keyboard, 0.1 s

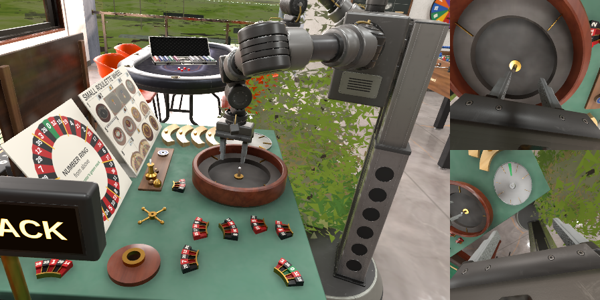R 236 235 1194, 0 100 0, 37 0 93, 110. L 55 475 899, 0 100 0, -95 0 30, 56. Base. Camera 557, 3 45 89, 100 -6 0

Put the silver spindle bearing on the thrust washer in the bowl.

L> a22 r3 w12
